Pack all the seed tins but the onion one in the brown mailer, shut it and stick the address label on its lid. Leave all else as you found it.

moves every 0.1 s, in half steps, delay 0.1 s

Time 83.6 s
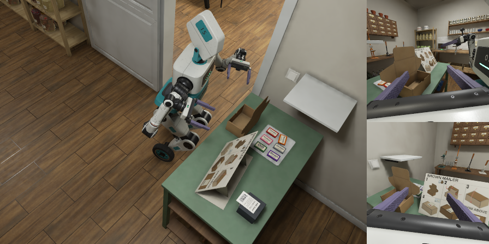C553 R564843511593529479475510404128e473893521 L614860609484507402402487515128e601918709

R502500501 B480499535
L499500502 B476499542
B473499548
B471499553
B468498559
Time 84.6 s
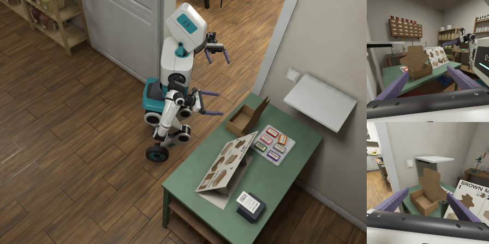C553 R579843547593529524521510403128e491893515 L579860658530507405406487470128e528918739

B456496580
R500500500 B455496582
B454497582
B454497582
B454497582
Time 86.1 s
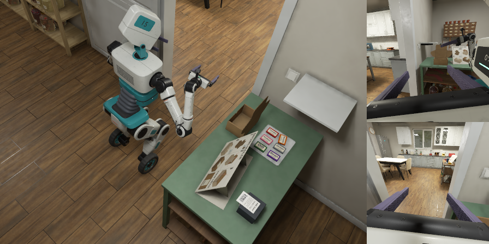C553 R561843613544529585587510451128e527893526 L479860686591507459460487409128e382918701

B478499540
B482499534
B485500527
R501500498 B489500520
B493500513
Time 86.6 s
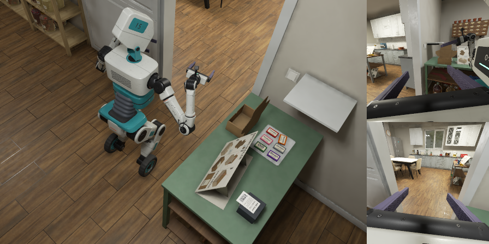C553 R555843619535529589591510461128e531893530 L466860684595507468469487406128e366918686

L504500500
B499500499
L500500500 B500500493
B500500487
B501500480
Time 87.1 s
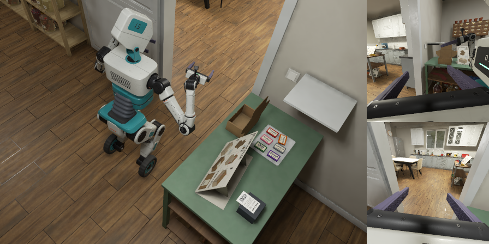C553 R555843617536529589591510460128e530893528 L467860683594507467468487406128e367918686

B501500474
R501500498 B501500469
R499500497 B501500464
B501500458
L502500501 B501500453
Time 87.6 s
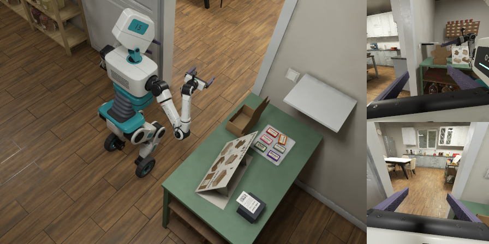C553 R556843599549529582584510447128e520893517 L478860677588507454455487412128e378918694

R501500498 B502500448
B502500443
B502500439
L499500497 B502500435
B503500431
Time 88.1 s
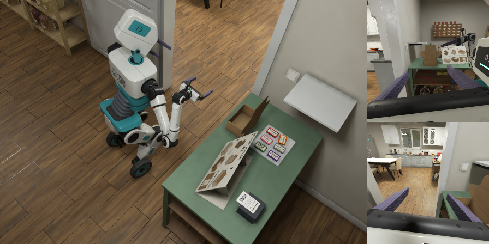C553 R552843571566529569569510429128e499893500 L495860665575507435436487424128e400918705

B503500428
B503500425
L500500500 B502499422
B502499420
B503500419
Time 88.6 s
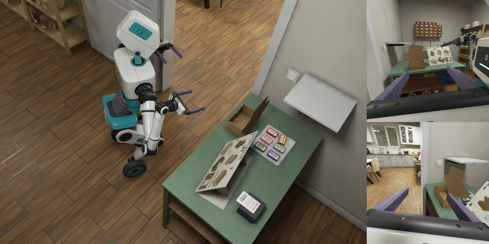C553 R540843540582529549548510413128e467893486 L509860646555507417418487444128e432918710

R500500500 B503500418
B503500417
B503500416
B503500416
B503500417
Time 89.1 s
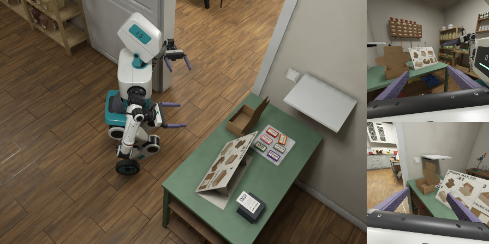C553 R515843510593529520518510402128e428894482 L520860620526507404405487473128e466918705

B503500418
B503499419
B503499421
B502500423
B502500425
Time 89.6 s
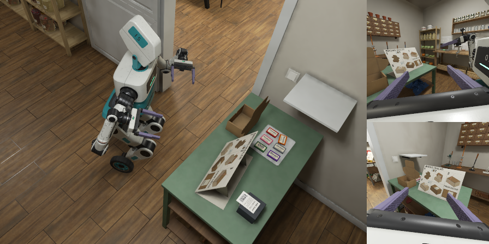C553 R484843490595529491488510401128e392894489 L522860593496507400401487503128e497918690

B502500428
B503500432
B502500436
B502500440
B502500445
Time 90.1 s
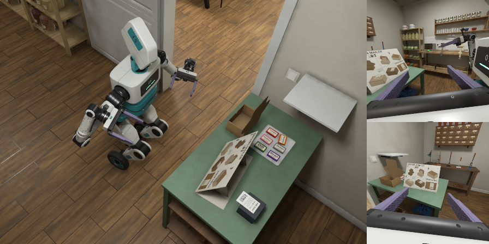C553 R453843481590529467463510408128e365894504 L517860571470507405405487529128e517918672

R502500501 B502500449
B502500454
B501500459
L502500501 B501500465
B501500470
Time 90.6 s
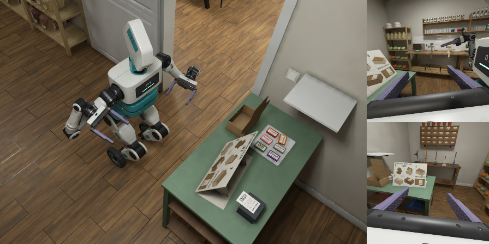C553 R431843480582529451447510416128e349893517 L510860557454507412412487545128e528918657

B501500476
B501500482
R503500499 B500500488
B500500494
L499500502
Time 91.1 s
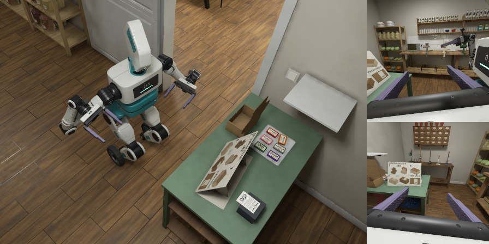C553 R426843480580529447442510419128e344893522 L508860553449507414414487550128e531918651

hold
hold
R502502496500500500460 L504500500502498501460
R510518480500500500460 L527506503506494500460
R522536462500500500460 L556510506513488501460
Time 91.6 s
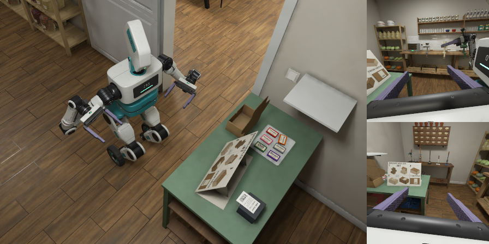C553 R427845478580529447442510419128e345894523 L510860554451509413413486547127e532917652

R532552444 L580516510521480502460
R537562431 L595520511525476502460
R539566427500502500467 L601520512525474502460
R539568427 L603520513525474502480
R539568427e499502502 L605520513526474500500
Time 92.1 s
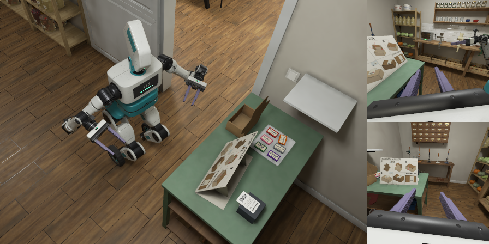C553 R438863458580529447443511419080e346899527 L539866557472530409405475521046e542907660

R540568426e501496492 L605522513526474500500
R540568426e505494483 L602522515525474502500
R542566426 L602520516527474503500e533450514
R541566428 L603520517528474501500
R541566428 L603520517526474500500
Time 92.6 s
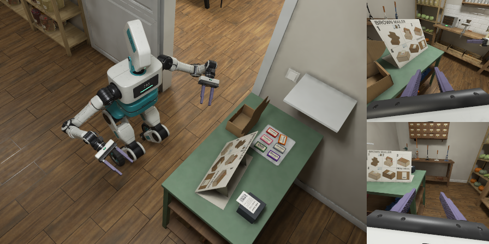C553 R448880440580529447442511419080e347897521 L565871561491550414404472494046e551893665

R550566436502502505500 L603520519525474502500
R560562454506504511500 L601520518525474502500
R565540495510508522500 L603520519526474500500e527456481
R562514534514510528500 L598518519526474500500
R544492551513510525500 L584516516522478500500
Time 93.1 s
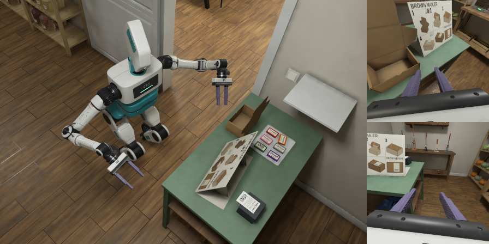C553 R465893434572545447438508422080e354888504 L593876566509570429410476465046e559880662

R530482554511508520500 L568512513517482501500
R524480556509506519500e523438449 L560510512515484500500
R521482554511506520500e535454452 L562512513515484500500
R519482553512508518500 L566514513517482501500
R522480557510506517500 L569512511518482499500
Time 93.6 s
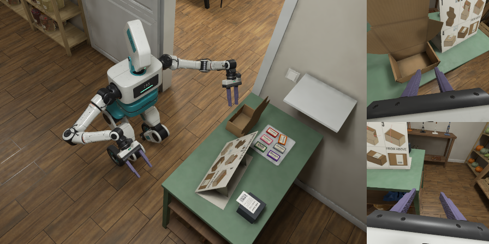C553 R471888449558562447430503428080e365878491 L611880570518581444417482447046e563873653

R522480552508504516500 L580514516522480500500
R516482544509504515500 L591516521523476501500
R511490526 L596516520524474499500
R505498509503500503500 L592514519524476499500
R500500500 L574510516520480500500
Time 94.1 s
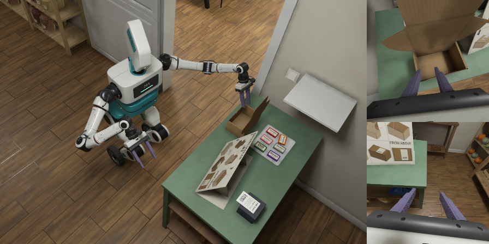C553 R475884458549571449428500431080e381880484 L635884575526591468430494428046e567862637

R500500500 L552506511514486497500
L530504506508492497500
hold
hold
hold
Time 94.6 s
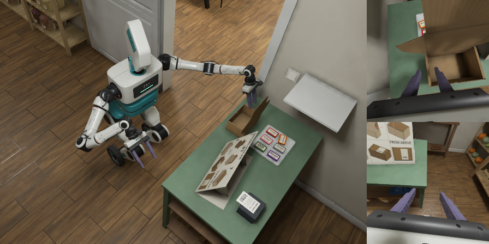C553 R475884458549571449428500430080e381880484 L642885577529593476436500424046e567856630

hold
L500522500
L500546500
L500558500
L500556500
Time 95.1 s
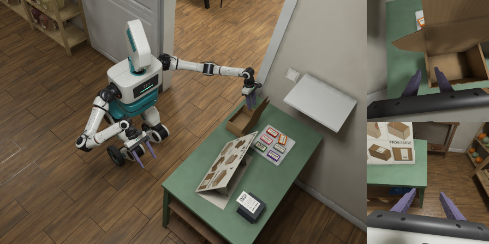C553 R475884458549571449428500430080e381880484 L642895577529593476436500424046e567862633

L499550502
L499540502
L500522500
hold
L500500500
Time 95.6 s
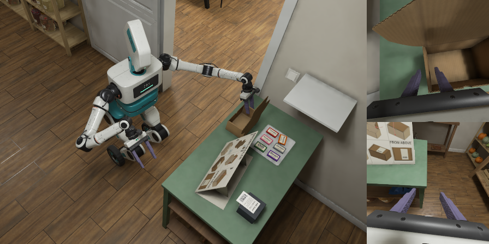C553 R475884458549571449428500430080e381880484 L642902577529593476435500424046e567866635

hold
L500500500500500500460
L500500500500500500460
L500500500500500500460
L500500500500500500465
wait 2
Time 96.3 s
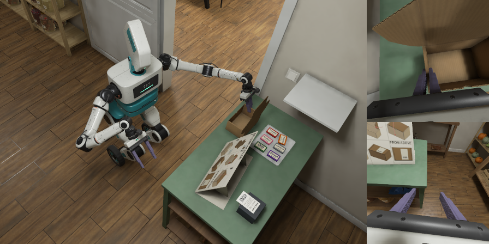C553 R475884458549571449428500430080e381880484 L642902577529593476435500424009e567866635

L496500500
L471500501e497522518
L445500503
L426500500
L417500491501500503500
L415500480
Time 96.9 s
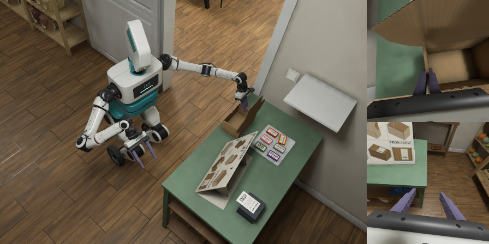C553 R475884458549571449428500430080e381880484 L627902576530592476436500423009e565873644

L420500469
L427500457499498502500
L432500445
L437500439
L442498437500498500500
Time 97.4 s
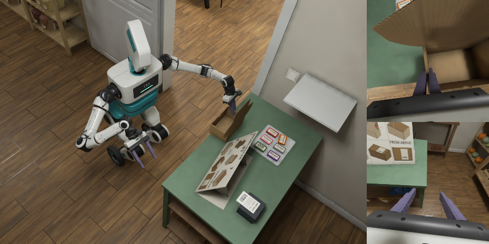C553 R475884458549571449428500430080e381880484 L608902564529593476437500422009e564877640

L442498437e502494458
L443500435e501490455
L445500434499498502500e501486455
L445500434e499486450
L445498434e497484449
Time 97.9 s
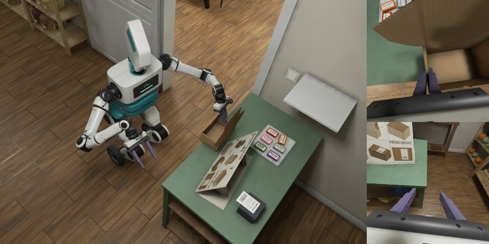C553 R475884458549571449428500430080e381880484 L594902548530593477439500421009e564875627

L445500434500498500500e496480448
L449500431
L451500430497498501500e487486438
L451500430497496501500e486478440
L453498431
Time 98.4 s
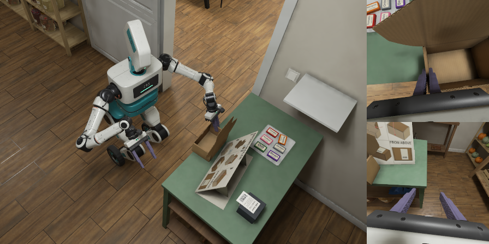C553 R475884458549571449428500430080e381880484 L579902529530593478441500419009e561869611

L454498429500498500500
L456500430
L464500442498498499500
L473502456
L486500477
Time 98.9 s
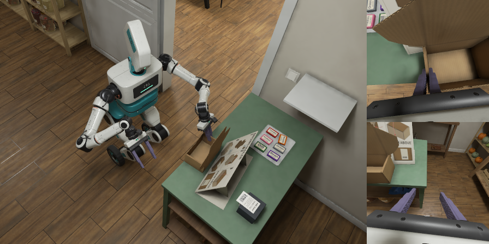C553 R475884458549571449428500430080e381880484 L567902511531593479443500418009e554866595

hold
L500500500
hold
L500500500500500500540
L500500500500500500540
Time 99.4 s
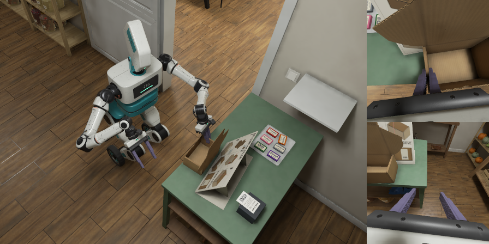C553 R475884458549571449428500430080e381880484 L567902510531593479443500418009e553866594

L500500500500500500540
L500500500500500500540
L500500500500500500528
hold
hold
